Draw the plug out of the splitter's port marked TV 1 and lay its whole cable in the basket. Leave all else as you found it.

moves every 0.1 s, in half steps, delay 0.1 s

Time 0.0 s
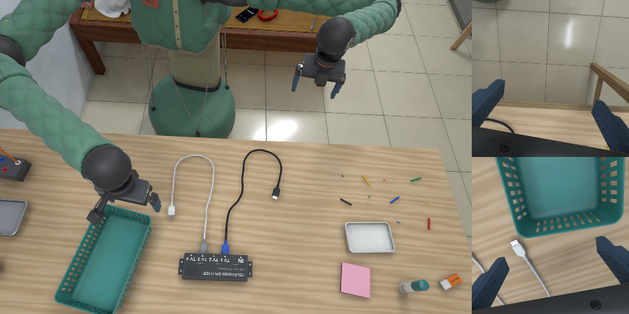C562 R442690316500600500402500521110e350650403 L566684406500600500598500480110e638674499

R499496504 L500496502
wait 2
R498498502 L497498504
L496498501500502500500
hold
L498498502500502500500
L498498502500502500500
L498498502500504502500
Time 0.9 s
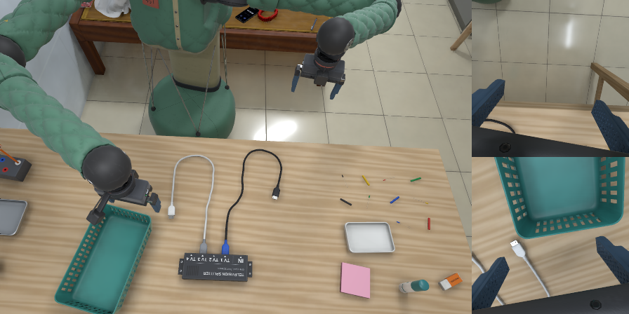C562 R442690316500600500402500520110e350650403 L566684406500600500598500478110e638674498

L496498499500504502500e500506492
L496498499500504502500e500508492
L496498499500504500500e500504490
L496500499500506500500e500504490
L496500499500506502500
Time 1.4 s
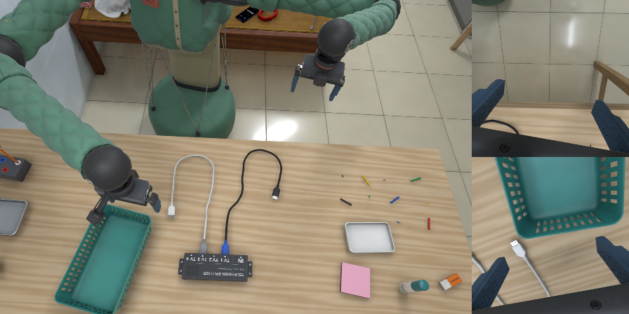C562 R442690316500600500402500520110e350650403 L566685405499600501597501475110e638676497

L496498497500506502500
L496498497500506502500
L494500497500506502500e497506485
L494500497500508502500e498510487
L494500497500508502500e497506485
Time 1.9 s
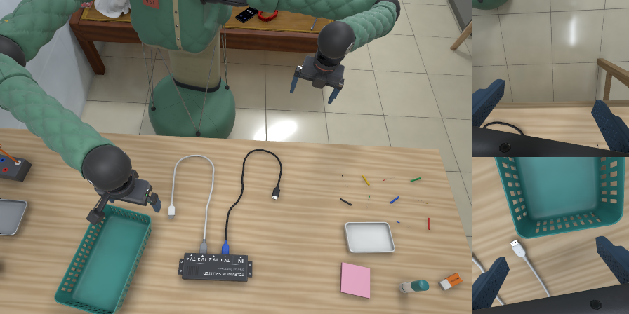C562 R442690316500600500402500521110e350650403 L565685404497600501595503469110e637677496

L494502497500508502500e500504492
L493502497500508502500e498504487
L493500497500510502500e500504490
L493500495500510502500e499506486
L493500495500510502500e497504483
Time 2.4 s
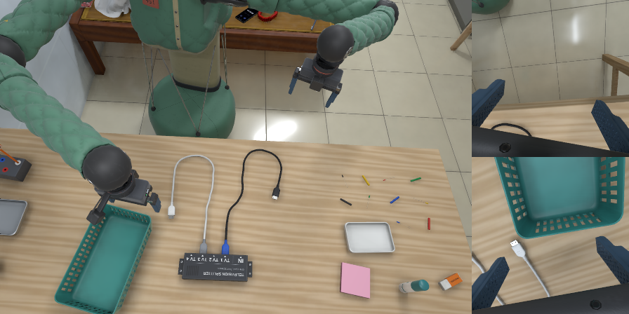C562 R442690316500600500402500520110e350650403 L563687402495600501592505461110e637680494

L493502495499510504500e497508485
L491500494499512504500e497504485
L491500494500512502500e497504483
L491500494500512502500e497502483
L491502494499512504500e497504485
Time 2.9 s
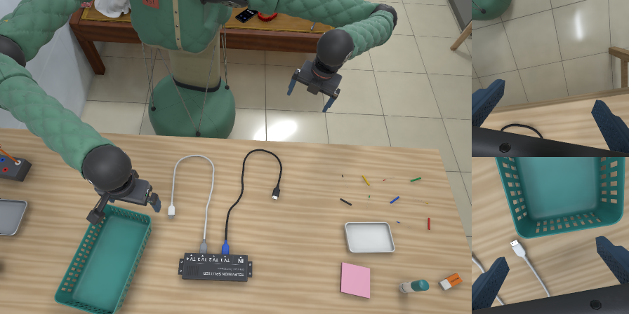C562 R442690316500600500402500520110e350650403 L562688400493600501587507452110e636682490

L489500492497514504500e498504487
L489500492498514502500e497504483
L489500492500514502500e497502481
L489500492500514502500e497502481
L489500492500514502500e497502481
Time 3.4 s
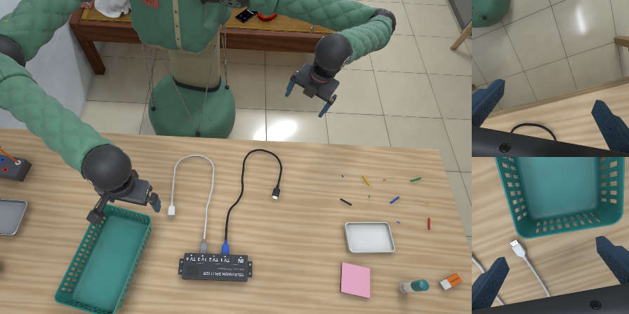C562 R442690316500600500402500520110e350650403 L559689397490599502580509441110e635684487

L487498492497514504500e495502481
L487500492497516504500e495502481
L487500492498516502500e495500481
L487498492500516502500e496498479
L486498489498516502500e496498479
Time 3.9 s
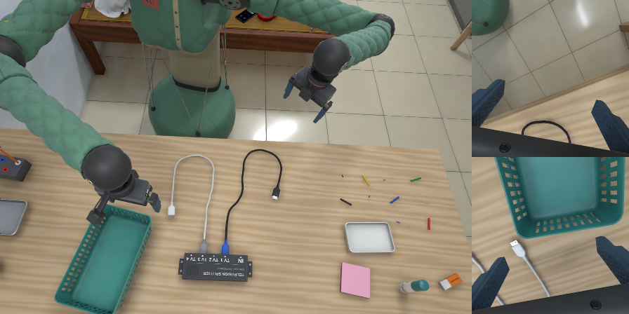C562 R442690316500600500402500520110e350650403 L556690394488599502571510431110e634686482

L486500489497516504500e495500481
L486498489497516504500e495498481
L487496492498516502500e496496479
L486496489498518502500e496496477
L486496489498518502500e496494479
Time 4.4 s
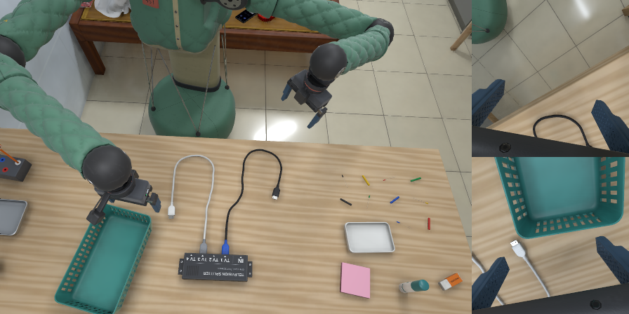C562 R442690316500600500402500520110e350650403 L553690391487599502560510421110e633687477

L486496489498518502500e496492479
L485496491498518502500e496494479
L486496489498518502500e496494479
L486494489498518502500e496490479
L486494489498518502500e496490479
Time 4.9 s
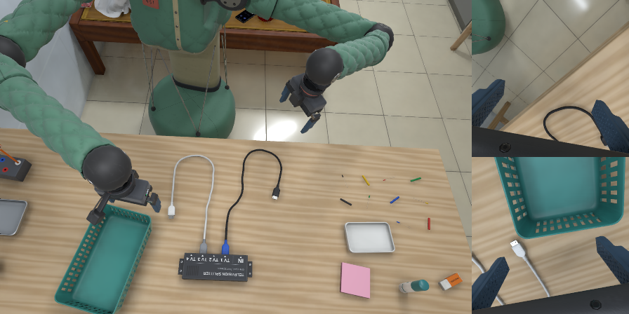C562 R442690316500600500402500520110e350650403 L550690387486599503546509411110e632687472

L485494491498518502500e496490479
L486492489496518501500e495488481
L486494489496518501500e495488481
L488494490498518500500e496488479
L487494492498518500500e496488479
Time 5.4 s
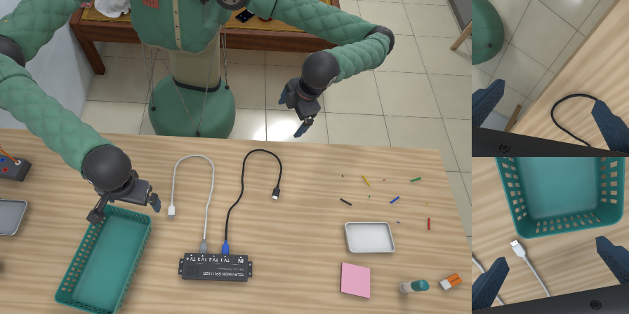C562 R442690316500600500402500520110e350650403 L546689384485599503530508405110e630685467

L487492492496518499500e495492481
L487492492496518499500e494494478
L489492492498518500500e490498476
L489490492498518502500e494500480
L490490490496518501500e494502480
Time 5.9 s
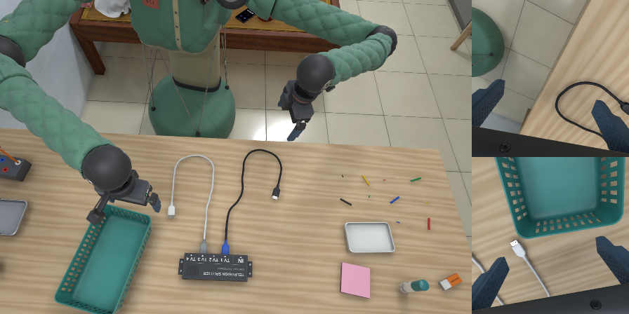C562 R442690316500600500402500520110e350649403 L543688380486599504514506401110e630681463

L490492490496518499500e489504473
L491490492498518500500e492502478
L491490492498518500500e494498480
L491490492496516499500e490500478
L491488492496516499500e490500478
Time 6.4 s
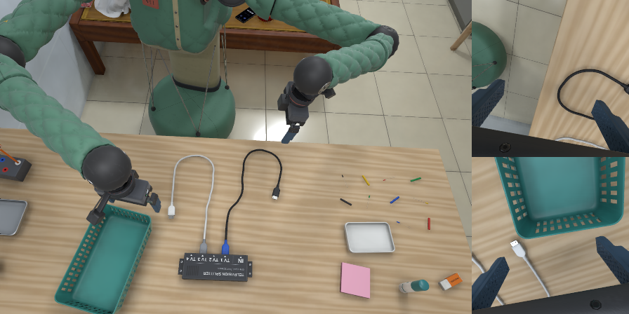C562 R442690316500600500402500520110e350650403 L541686377487599504497504400110e629678459

L491490492496516497500e494498480
L493490493496516497500e494498480
L494488491498516500500e490498478
L493488493498516500500e493496482
L495490493498516498500e492492480
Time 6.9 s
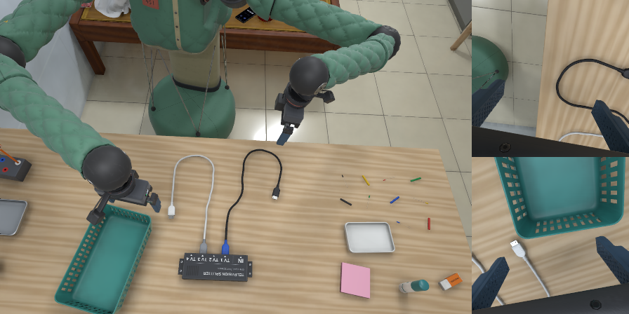C562 R442690316500600500402500520110e350649403 L539684374489599503483501402110e628675456

L495490493496516497500e493496482
L495488493496514499500e493494484
L497488495498514500500e494492487
L497488495498514498500e496492487
L497488493498514498500e495494485
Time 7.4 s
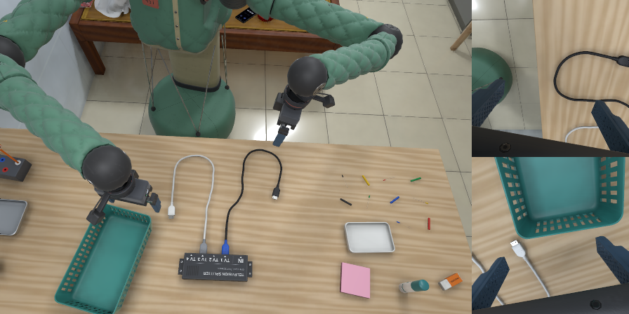C562 R442690316500600500402500520110e350650403 L539682372491600503469500405110e627671454

L497488493498514498500e496492487
L499488494498514498500e493490484
L499488496496512497500e496492489
L499490496498512498500e496492489
L501488496498512498500e496492489
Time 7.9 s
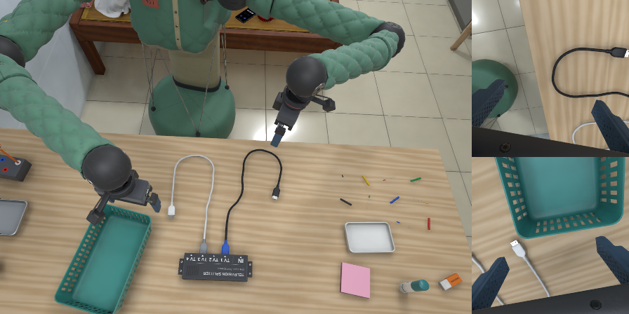C562 R442690316500600500402500520110e350650403 L539680370493600502458499409110e626668452

L501488496498512500500e494490489
L501490496498512500500e498492491
L501490496498512498500e498490491
L502488498498510498500e498490491
L502488498498510498500e498490491
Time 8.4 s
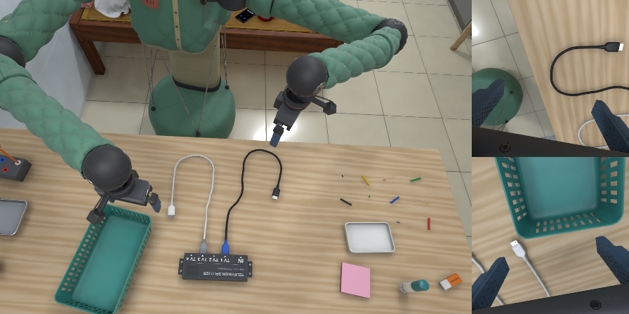C562 R442690316500600500402500520110e350649403 L539678368495600502448499415110e626664452

L502490498498510498500e496494489
L501490496498510498500e496496489
Re515506497 L503490496498508498500e495492493
L502490498498508498500e495488493
L502490498498508500500e497492495
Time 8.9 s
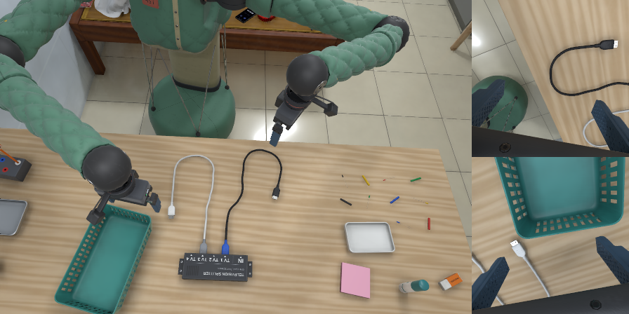C562 R442690316500600500402500520110e350649403 L540677367497600501441499419110e626661451

L502490498498508500500e495494493
L504492499500508498500e495492493
L502492500500508498500
L502490500498508498500
L502492500498506500500
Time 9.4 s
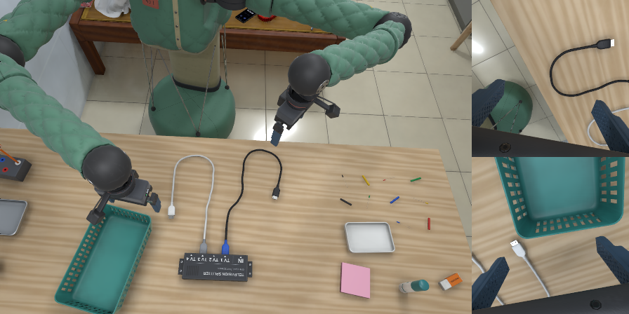C562 R442690316500600500402500520110e350649403 L541675366498600501435499424110e626659451

L502492498498506500500e497494495
L502492498500506498500e499492496
L502492500500506498500e495488493
L502494500
L502492500498504500500
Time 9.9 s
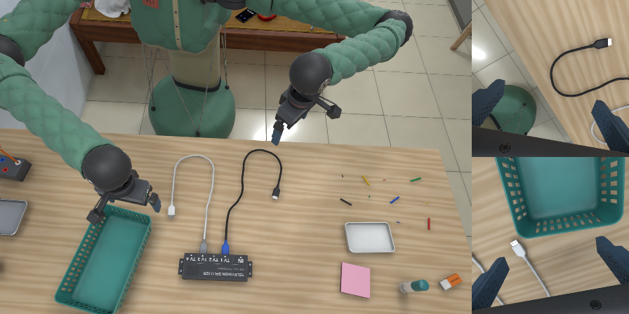C562 R442690316500600500402500520110e350649403 L542674366499600501431500428110e626657452

L502492500498504500500
L502492502500504500500
L502494502500504498500e495492493
L502494500
L500494500498502500500
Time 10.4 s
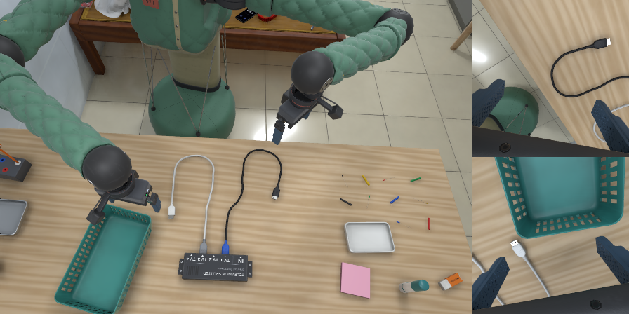C562 R442690316500600500402500520110e350649403 L543674365500600500428500430110e626656452

L500494502500502500500
L500496502500502500500
L500496502500502500500
L500496502
hold
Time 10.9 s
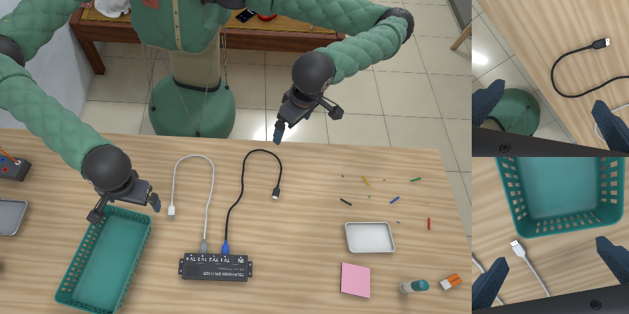C562 R442690316500600500402500520110e350649403 L544673365500600500427500431110e626656452

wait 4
L497494506
L497492506
hold
hold
hold
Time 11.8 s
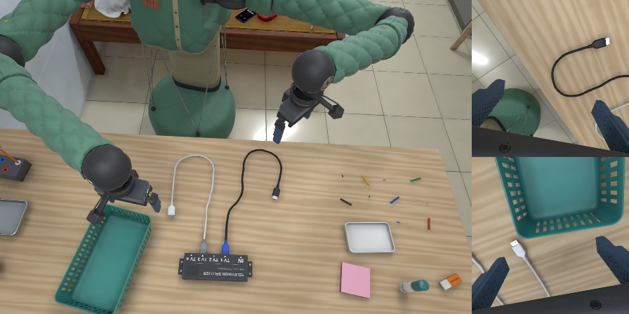C562 R442690316500600500402500520110e350649403 L544673365500600500427500431110e626656452

R484496519 L488500486500506500496
R468494541 L478506467500512500488
R446494559 L464510444500520498500e469490439
R438494572 L456514429498524498491
R432492579 L452516420498528500500
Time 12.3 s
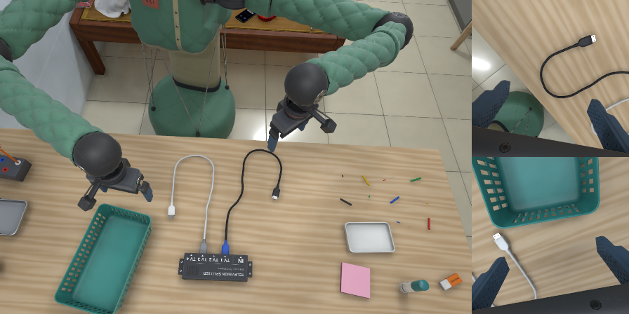C562 R432689327500600500402500520110e335650407 L537675354500600500419501441089e621654442

R434492581 L450520417500528500491
R434492581e422508538 L451518415498528500500
R434494581e425504541 L449518415498530500491
R431492583 L449518413498530500500e436500419
R432492581 L449518413498530500491e432496420
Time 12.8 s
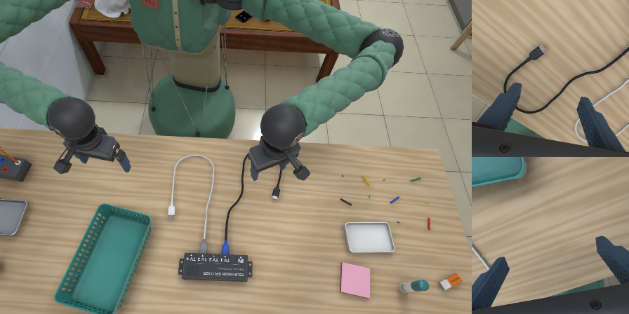C562 R415689347500600500402500520110e312651419 L525681331500600501406501465071e607654422

R432492581 L449518413498530500500e433498426
R430496582 L447522413498530500491e427504425
R432492581 L450520411498530500500e422506426
R437492576 L449522413498530500494e418508428
R452494560 L452532418498526500500e422514437
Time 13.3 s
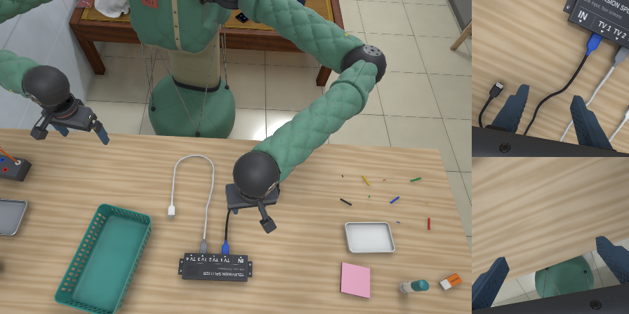C562 R398688367500600500402500520110e292651435 L511687308501600501400501491047e590653405

R465494544 L454542422498522500497e420518438
R481496525 L462554432498516500500e428522448
R492498511 L470558445498510500500
L480546464
L488534479
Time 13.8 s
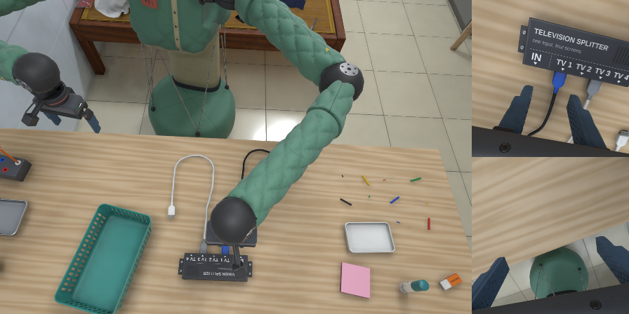C562 R393688373500600500402500520110e287652439 L502701291501600501400501504044e576657394

L493514493
hold
L498496502
hold
R498498502
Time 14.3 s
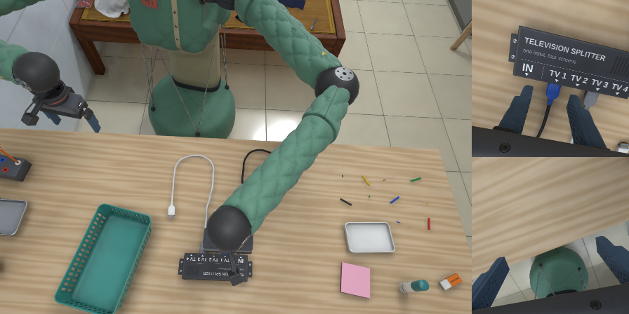C562 R393687373500600500402500521110e287652439 L501703290501600500400501504044e575658393

hold
R497496504
R497494504 L502496502
hold
hold
hold
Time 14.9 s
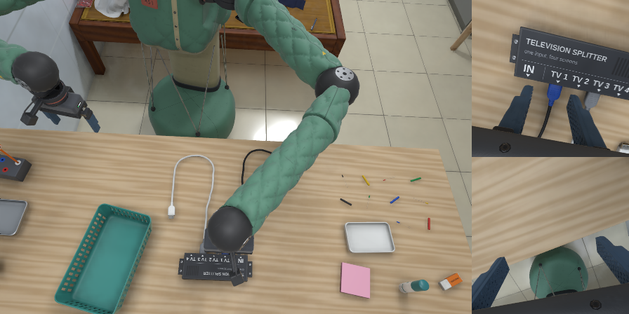C562 R393687373500600500402500520110e287651440 L502703290501600500400501504044e575658393

L492510509
L487524514
L490536512500498500500
L495538507
L497534506e488516490
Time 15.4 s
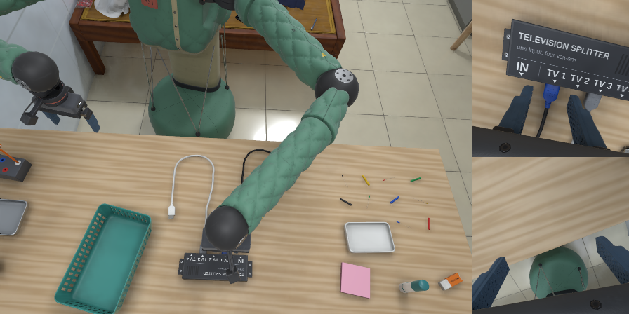C562 R392687373500600500402500520110e287651440 L500709291501600500400501503044e576662394

L497526504
L497510504
hold
hold
L500494502500500500460
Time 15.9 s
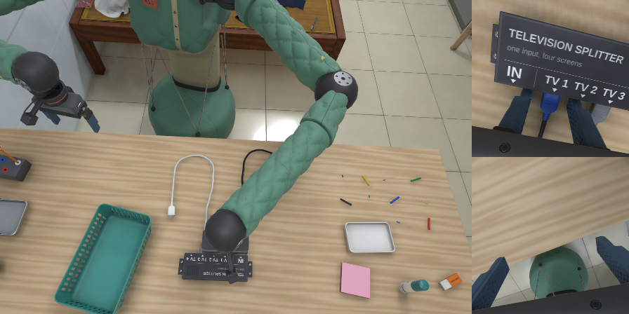C562 R392687373500600500402500520110e287651440 L500715292501600500400501503044e576663394

L500494502500500500460
L500496502500500500460
L498496502500500500477
hold
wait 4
L499496508
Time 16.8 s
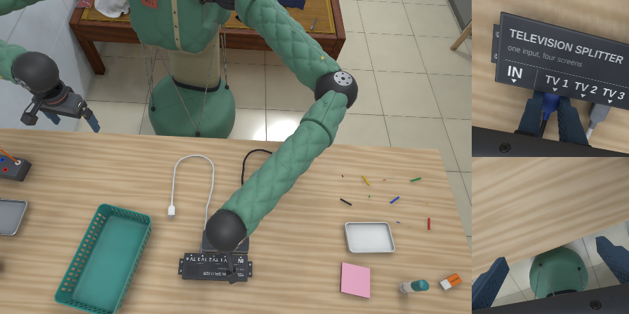C562 R392687373500600500402500520110e287651440 L500715292501600500400500503018e576663394

L500496512
L500496520
L499496528
L498496530
L499496524
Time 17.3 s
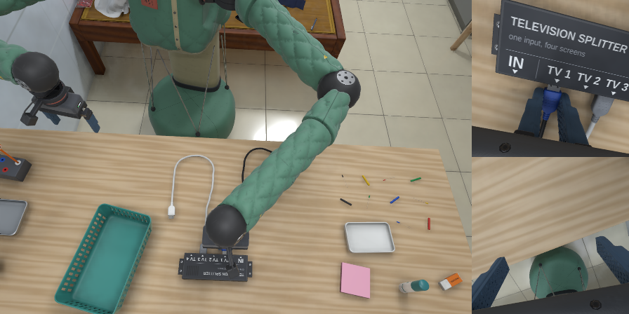C562 R393687373500600500402500520110e287651440 L500714296501600500400501503018e579663396

L500498512
hold
hold
hold
hold
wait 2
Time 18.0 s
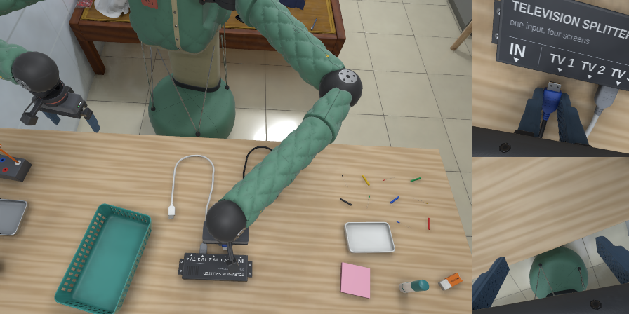C562 R392687373500600500402500520110e287651440 L500715297500600500400500503018e580663396

L498494502
hold
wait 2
L502472509
L507444516
Re505504495 L512414521e504470503
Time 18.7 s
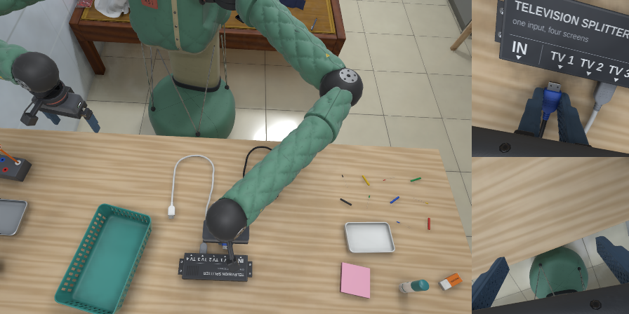C562 R392687373500600500402500520110e287651440 L501709298500600500400500503018e581661397

L514402523e502464502
Re505514493 L516390525e502464502
L517388528e500466502
L516388525e498466502
L514390525e496464501
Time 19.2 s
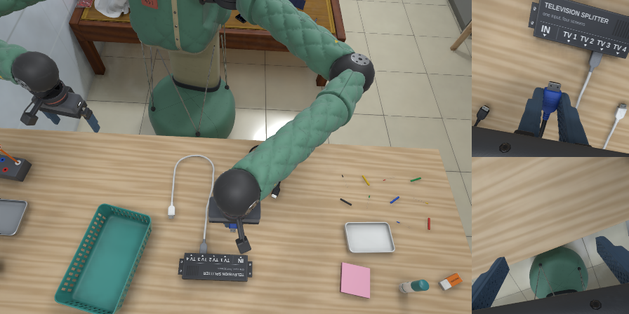C562 R392687373500600500402500521110e287652439 L505683304500600500400500503018e585651401

L512384523e490458498
L512386523
L506386520500494500500e481448494
L505384517500488500500e480426500
L501384514502480500500e475412503
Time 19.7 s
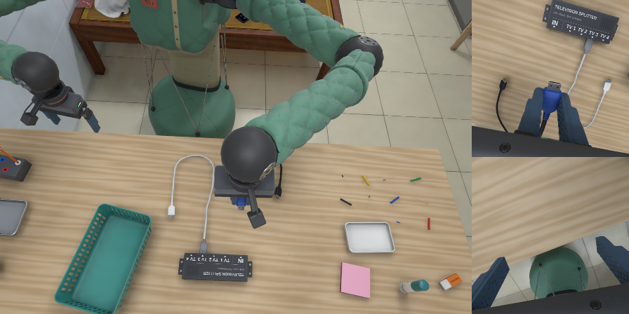C562 R393687373500600500402500520110e287652439 L508654309500600500400500499018e585637403

L500380512502472500500e468400506
L497386507502464500500e462402507
L493384503500458500500e454406506
L488384500500454500500e443406501
L482392499502454500500e436408502
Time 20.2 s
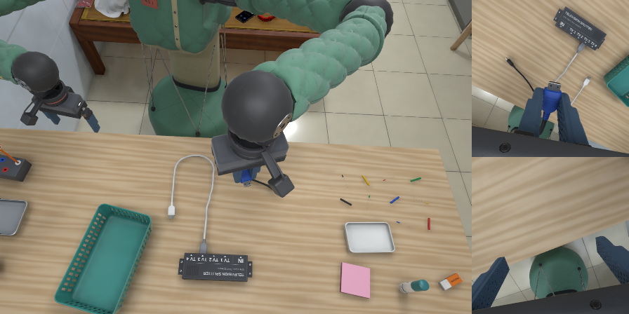C562 R392687373500600500402500520110e287652439 L507624310499600501406500466019e577611407

L476402496502452500500e429416499
L471416492502454500500e429440491
L467436490500454500500e432462481
L463448489500454502500e435474478
L463460489500454502500e439480478
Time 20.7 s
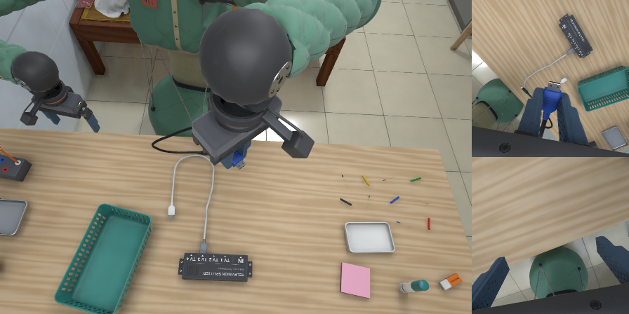C562 R392687373500600500402500520110e287652439 L500605307498600502428500430019e563595408

L465468491502454502500e443486479
R499496504 L467474492502454502500e447488478
L467478492500454502500e449492480
L469480492500454502500e453494481
L469484494500454502500e453494481
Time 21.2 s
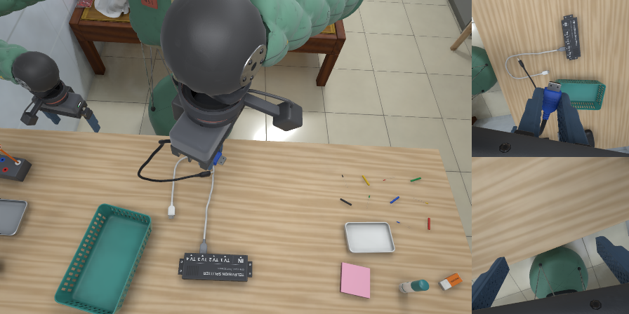C562 R393687373500600500402500520110e287652439 L492599304495600501464499407019e554590406

L471486492500454502500e456494484
L471488492500454502500e454496483
L471488492499454504500e456498484
L471490492499454504500e456500484
L471492492500454502500e457500482
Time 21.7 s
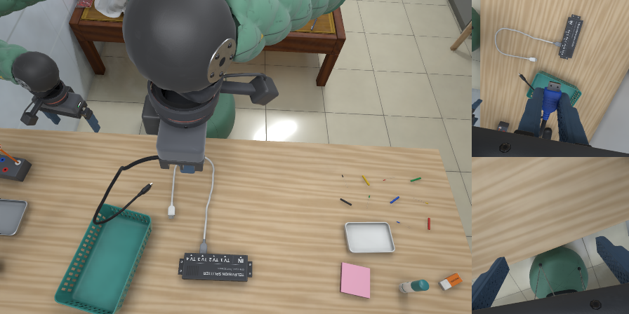C562 R392687373500600500402500520110e287652439 L484596301493600498506499400019e547587405

L469492492498456502500e457500482
L471494492498458502500e456500484
L471494492498460502500e454500483
L471494491500464502500e454504483
L471496491499468504500e455504479
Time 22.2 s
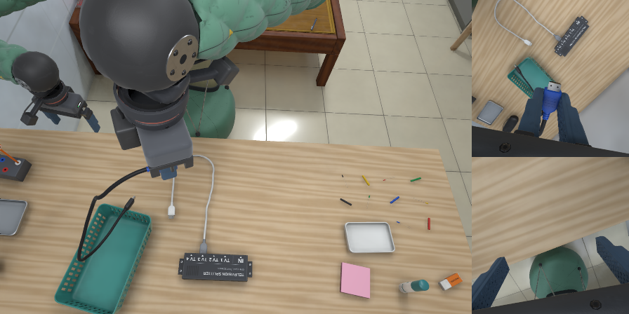C562 R392687373500600500402500520110e287652439 L477596298493600495542498409019e541584405

L471498492498472502500
L471498492498476502500
L471498492498480502500
L471498492500484502500
L474496495500488500500
